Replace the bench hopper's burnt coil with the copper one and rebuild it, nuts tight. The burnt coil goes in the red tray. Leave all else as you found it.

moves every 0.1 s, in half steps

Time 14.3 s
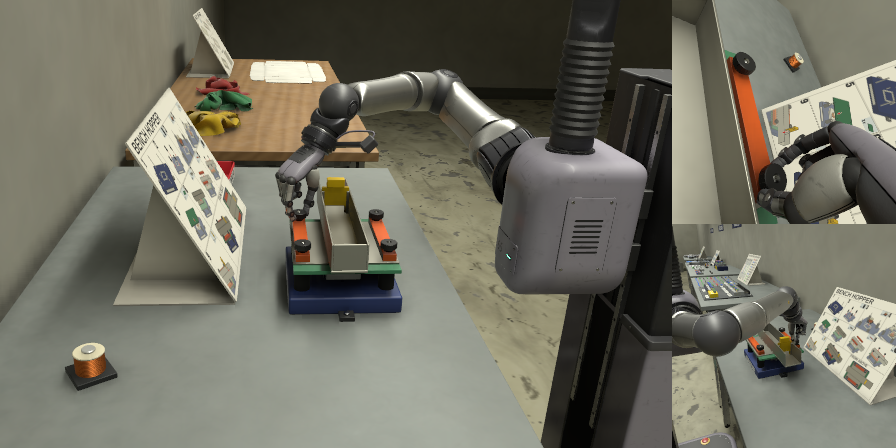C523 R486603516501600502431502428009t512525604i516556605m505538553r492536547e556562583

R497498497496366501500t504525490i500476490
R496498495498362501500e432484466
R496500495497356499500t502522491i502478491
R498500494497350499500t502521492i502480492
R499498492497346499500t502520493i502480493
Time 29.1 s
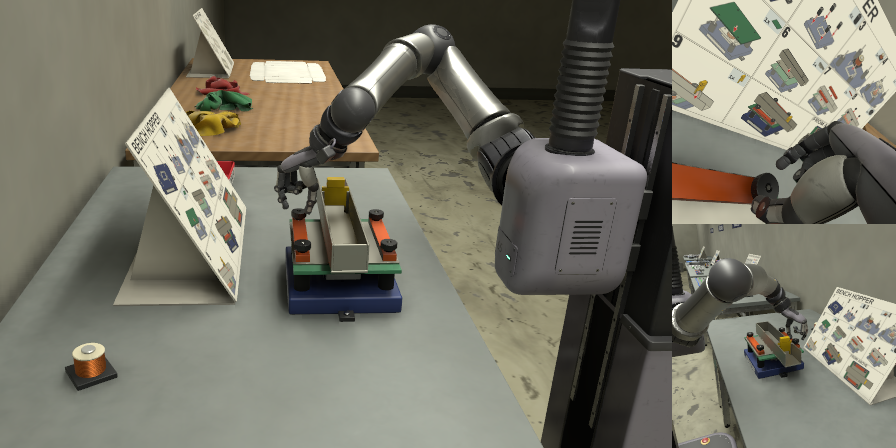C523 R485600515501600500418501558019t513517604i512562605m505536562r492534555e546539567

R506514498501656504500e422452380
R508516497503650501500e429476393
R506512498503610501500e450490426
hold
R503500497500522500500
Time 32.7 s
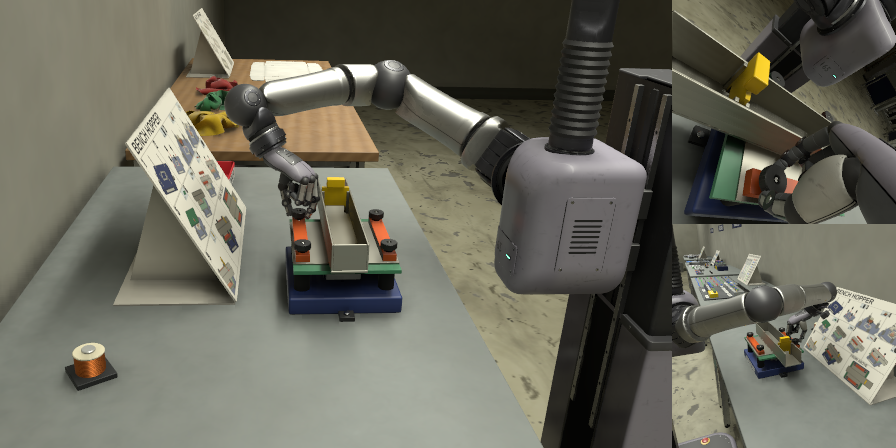C523 R486602516500600499590499457009t510524604i514555605m505538553r492536547e526555560

Rt508529487i505471486
Rt507526490i503475490
Rt506522492i503478492
Rt504519494i502481494
R504498499t504516495i500484495
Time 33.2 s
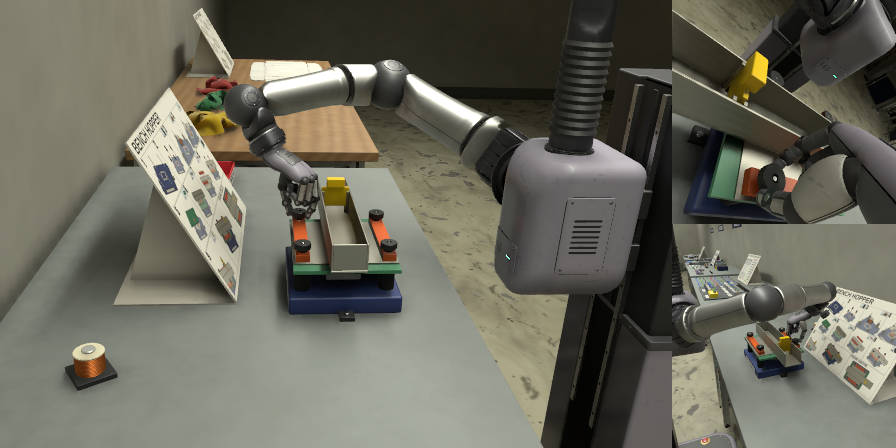C523 R486602515500600500590500457010t513524604i515555605m505538553r492536547e526555560

Rt504515495i500485495
Rt503512497i502489497
Rt502510497i501491497
Rt502512497i502489497
Rt502515496i502487496
R502498499500506500500t501507499i501494499
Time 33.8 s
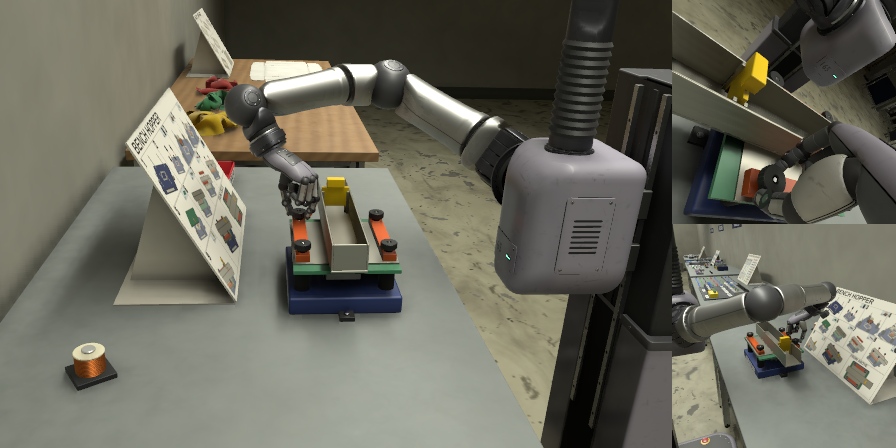C523 R486602515500600500590500457011t514523604i513555605m505538553r492536547e526555560

R502498499500518500500t500499500i499500500
R502494499500552500500t500498500i500502500e523508530
R499490498500594500500t500497500i500503500
R497484497500628500500t501497500i501504500
R495478497500646500500t500496500i500504500m500499503r500499502
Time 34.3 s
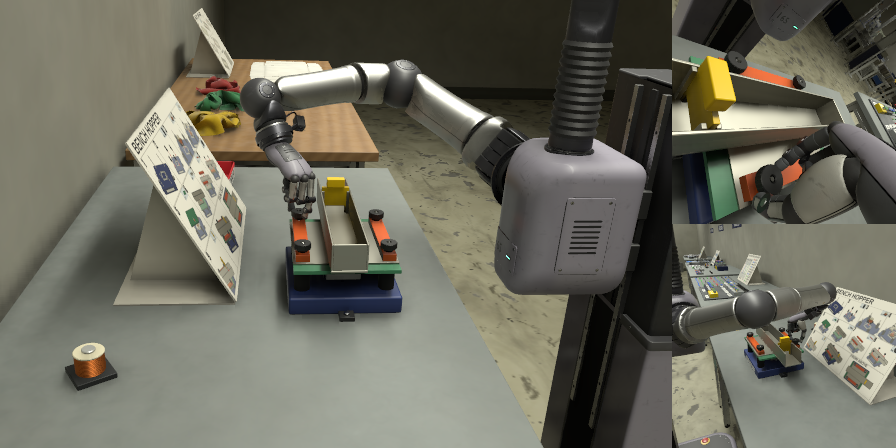C523 R486601515500600500554501416017t513519605i513560605m505538553r492536547e533555568

R495480497500652500500t500497500m500499506r500498505
R497486497498654501500m500499506r500498506e599520568
R501494496498652501500m500500505e591528558
R501496496496644501500m500500504r500500504
R501496496496638501500
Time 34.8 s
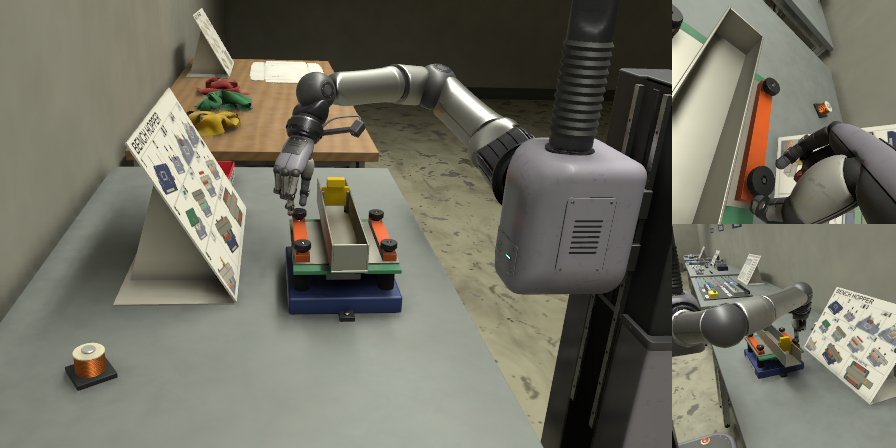C523 R485599516500600501451501413020t513517604i513562605m505536561r492534554e552559581

R501496496496636501500
R501496496498636501500m500500501e508488499
R501496496501640502500e482470483
R497498497501644502500
R497498497499650504500
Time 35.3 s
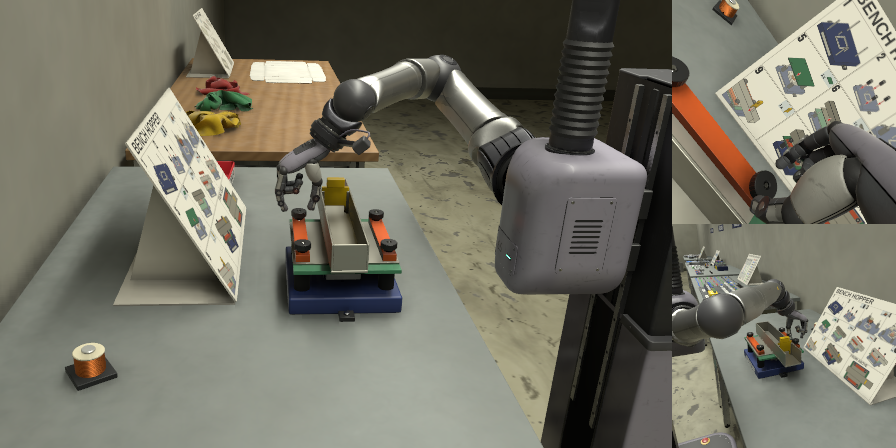C523 R486599515502600501400502495020t513517604i513562605m505536562r492534555e553554580

R497498497499652504500
R499502498501656504500e425404388
R504510499501656502500
R506516498503656501500
R508516497503650501500
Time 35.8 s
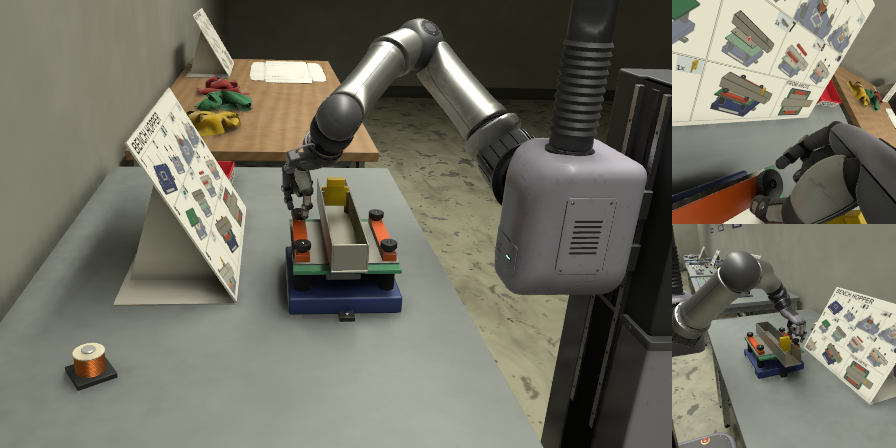C523 R486601515501600499442501582020t513517604i513562605m505536562r492534555e539535558

R506510498503610501500
R505504496503562501500
R504500499
hold
hold
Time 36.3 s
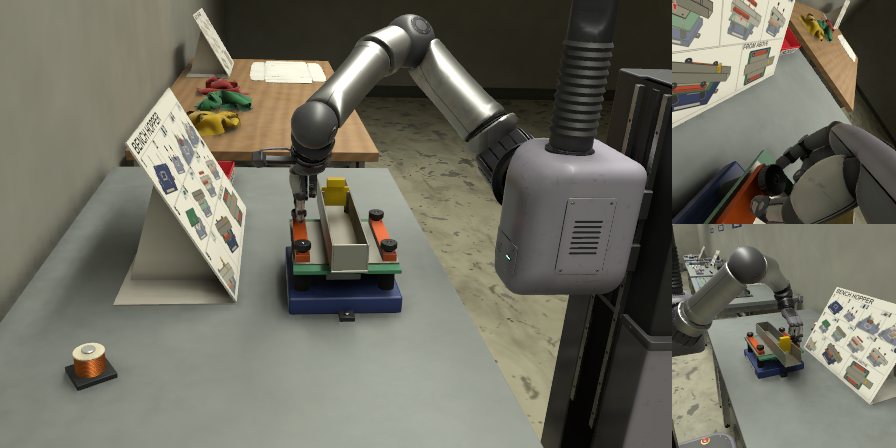C523 R487602515500600500488500599020t513517604i513562605m505536562r492534555e533533547

hold
R499498498500496500500t500505500i500495500
R499498498500492500500
R502498499500486500500i500494500
R504498499500474500500t499504500i500495500
R504498501500436500500t500512497i501487496m500500499r500500499e528506546
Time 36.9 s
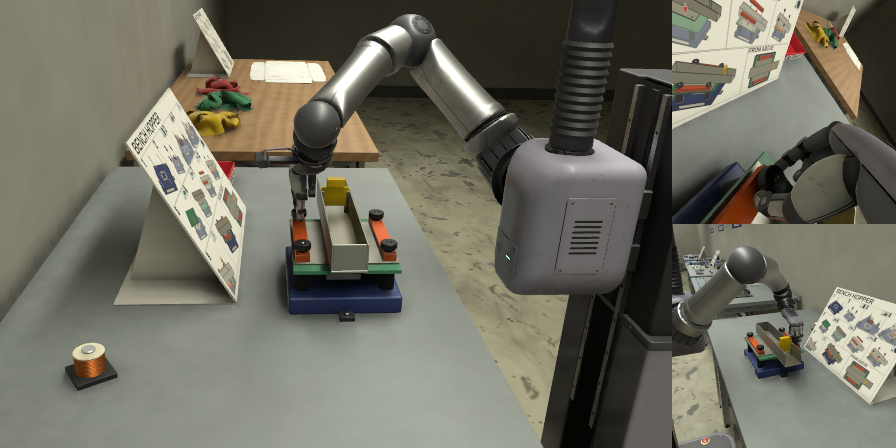C523 R487602515500600500481500598013t513521605i513557606m505536562r492534555e534533548

R504500501498394501500t502527489i504472488m500500498r500500498
R503498501498364501500t504536481i507464479m500500497
R503498501498350501500t503533484i506468483m500500497r500500498e575562625
R500498500501346502500t504534484i505467483m500500497r500500498
R500498500501346502500t503532485i505468484m500500497r500500498
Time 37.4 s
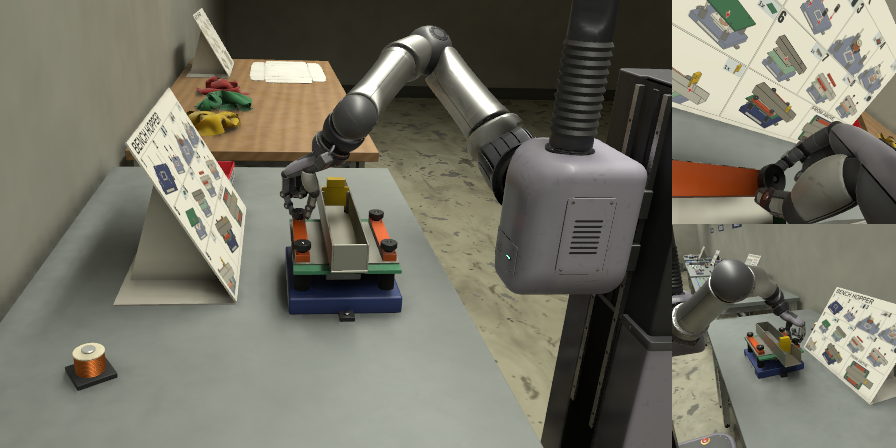C523 R487602516501600499411501545009t514524604i513555605m505536558r492534553e546541569

R499498498501352502500t502528487i505472487r500500498
R499498498499358503500t500522491i504477491m500500497r500500498
R497498499499364503500t499517494i503481493r500500498e534590546
R497498499499366503500t499514496i502484495m500500498r500500498
R497498497499368503500t500513496i501485495m500501498r500501498
